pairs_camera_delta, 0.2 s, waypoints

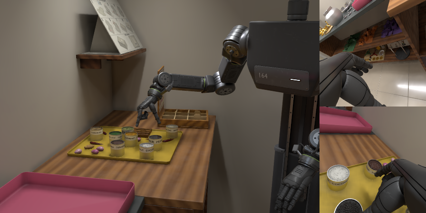R -49 70 1413, 14 99 -8, -92 10 -39, 61, tips 12 -10 103, 13 89 104, 5 37 63, -9 33 55, -18 32 50. L 382 283 994, 0 97 24, 86 -12 49, 81, tips 13 10 103, 18 -89 104, 3 -90 105, -11 -90 102, -24 -88 86. Base. Camera 521, 0 -97 -24

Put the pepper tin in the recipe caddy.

R: position x=+0 y=+5 z=+2 grip=-1 thumb thumb_x=+0 thumb_y=+0 thumb_z=+0 index index_x=+0 index_y=+0 index_z=+0 middle middle_x=+0 middle_y=+0 middle_z=+0 ring ring_x=+0 ring_y=+0 ring_z=+0 little little_x=+0 little_y=+0 little_z=+0 | L: position x=+0 y=+6 z=+1 | base forward=+0 left=+0 turn_left=+0.0
